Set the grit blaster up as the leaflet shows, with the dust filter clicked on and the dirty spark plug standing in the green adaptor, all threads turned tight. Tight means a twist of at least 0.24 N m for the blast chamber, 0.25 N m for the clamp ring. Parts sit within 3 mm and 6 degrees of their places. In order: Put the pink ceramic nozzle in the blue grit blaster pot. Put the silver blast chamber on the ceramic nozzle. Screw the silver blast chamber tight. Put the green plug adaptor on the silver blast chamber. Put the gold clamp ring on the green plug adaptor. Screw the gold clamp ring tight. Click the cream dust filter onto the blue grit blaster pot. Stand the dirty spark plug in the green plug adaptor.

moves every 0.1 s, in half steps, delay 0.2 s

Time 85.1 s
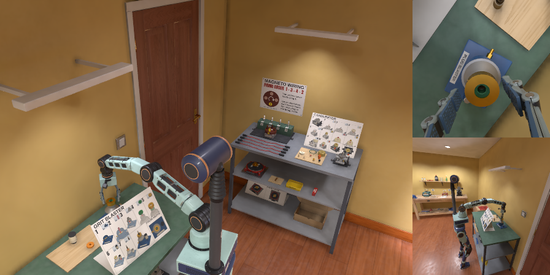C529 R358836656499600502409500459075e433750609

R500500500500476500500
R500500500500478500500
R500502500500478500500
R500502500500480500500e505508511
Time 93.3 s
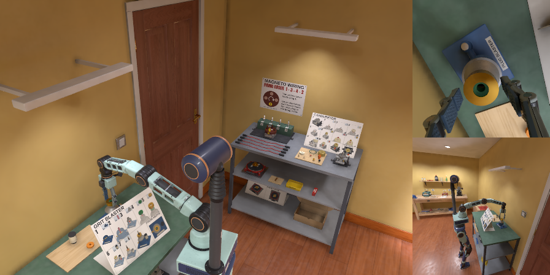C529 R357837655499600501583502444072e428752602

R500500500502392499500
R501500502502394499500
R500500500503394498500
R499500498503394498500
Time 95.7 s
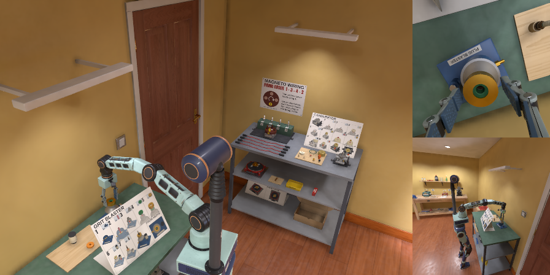C529 R357837656498600501443500418072e435753612

R500500500500500500460
R500500500500500500460
R500500500500500500460
R499500498500500500490
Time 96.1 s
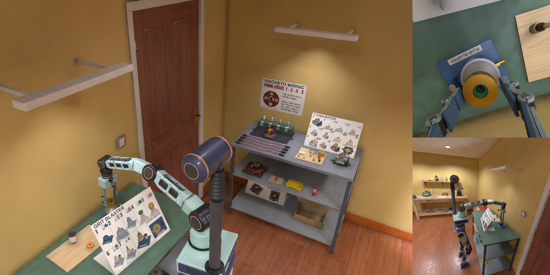C529 R357837655499600501444500417062e434754612

R499500498500500500490
R499500498500500500490
hold
hold
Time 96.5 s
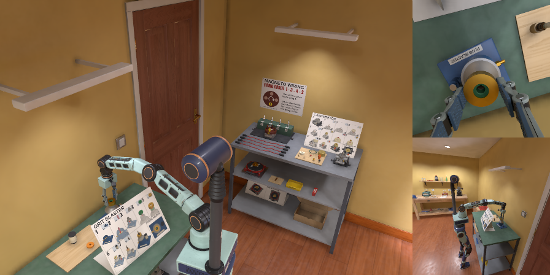C529 R357837656499600502444501417057e434754612

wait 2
R499502498500518500500
R499502498498538501500
R499502498498568501500
R499502498497594502500
R499502498498604504500
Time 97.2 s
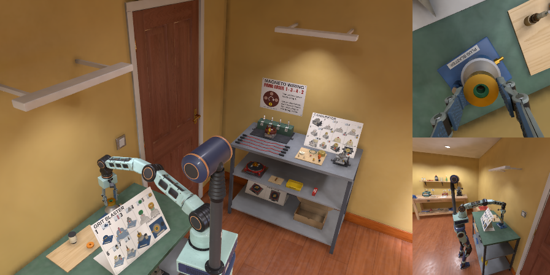C529 R357837656499600502428501431057e434754612

R499502498496608505500
R498502497496608505500
R498502497496606505500
R496500498497606507500
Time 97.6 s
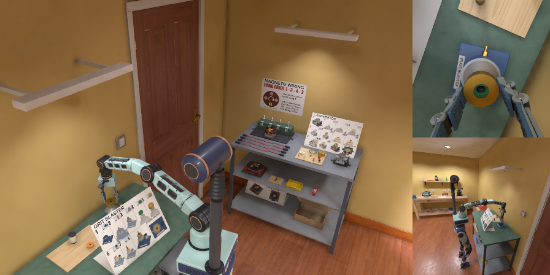C529 R358837656500600502400500503057e433753610

R496500498497606507500
R496500498498606508500
R496500498500606507500
R496500498501606504500
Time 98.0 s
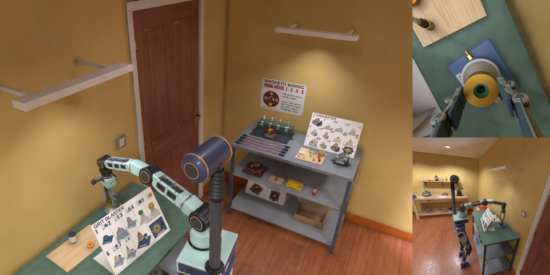C529 R358837656500600501434499575057e431754608

R496500498499606503500
R496500498499608503500
R496500498498606504500
R496500498498606504500
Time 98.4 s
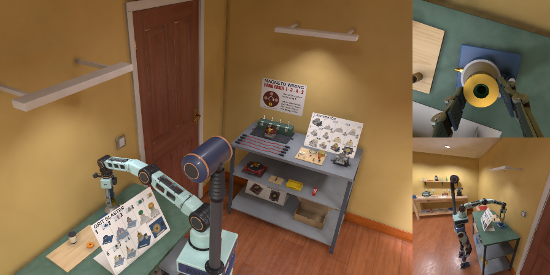C529 R358837656500600501509499600057e430753607

R496500498498608504500
R494500499496608505500
R494500499496608505500
R496500498497606507500
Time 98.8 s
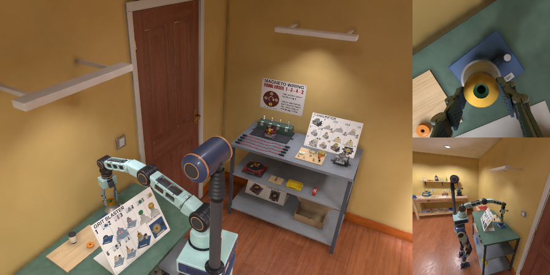C529 R358837656500600502579498561057e429752604

R496500498497604507500
R497498499496606508500
R497498499496610508500
R497498499497606507500
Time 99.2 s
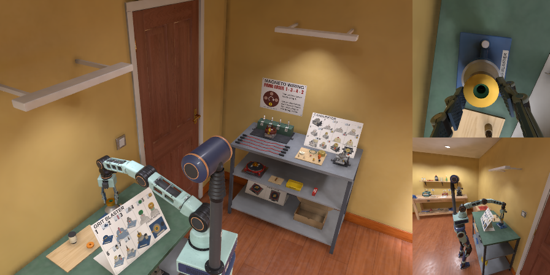C529 R358837656501600502599500484057e427753603

R496498498499608506500
R496498498499606506500
R496498498501606504500
R496498498501608504500
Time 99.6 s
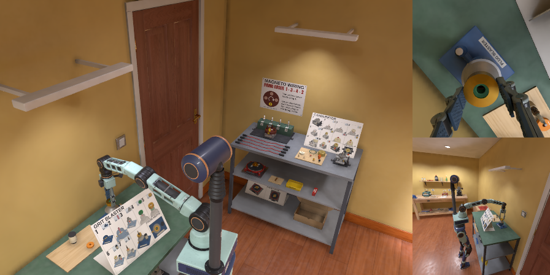C529 R358837656500600501556500417057e426754602

R498498497501606504500
R498498497499606503500
R498498497499600503500
R498498497499560503500
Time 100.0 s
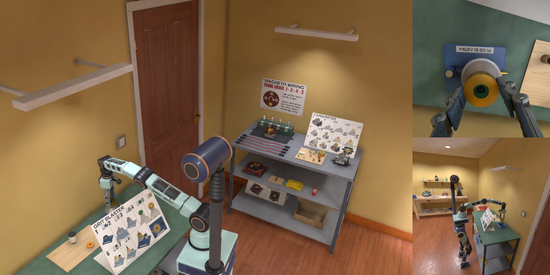C529 R358837656499600501477501403057e426753600

R497498495498522501500
hold
hold
R497498495498500501515
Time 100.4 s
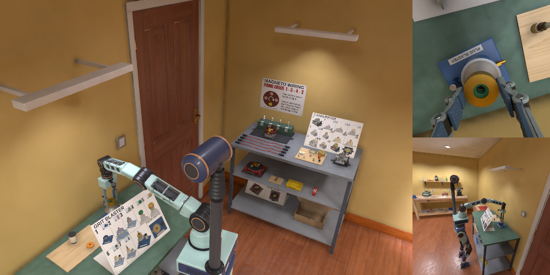C529 R358837656499600502443501418057e425753598

hold
R498498497
hold
R502500503500496500500
R501500502500484500500
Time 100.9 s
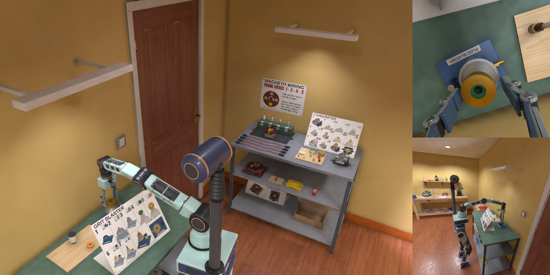C529 R357837655499600502443501418072e425753598

R500500500500464500500
R500500500502434499500
R501500502503406498500
R501500502503396498500
